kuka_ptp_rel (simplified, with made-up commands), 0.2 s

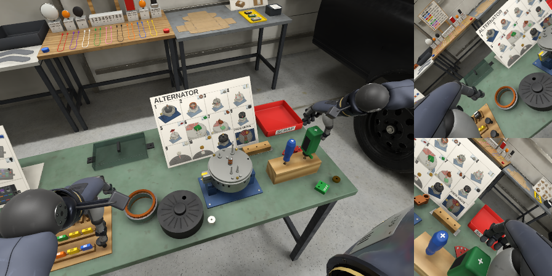R joints 78 76 -90 134 44 -69 73, 453 -279 228, 2 2 -100, 100 -9 2, 65, tips 16 6 124, 21 87 126, 4 87 125, -13 87 121, -27 88 110. L joints 89 92 -82 116 91 -59 4, 460 400 321, 0 0 -100, -94 35 0, 96, tips 15 12 123, 24 -102 126, 6 -106 125, -10 -40 66, -21 -39 60. Torso joints 838. Base. Camera 118 316 804, 62 -33 -71, -51 -86 -4

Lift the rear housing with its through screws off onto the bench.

R: PTP_REL {A1 2.52, A2 0.66, A3 2.59, A4 0.80, A5 4.72, A6 -2.42, A7 -2.15}
R: GRIP(65.6)
L: PTP_REL {A1 0.01, A2 -0.03, A3 0.01, A4 0.01, A5 -0.03, A6 -0.02, A7 0.05}
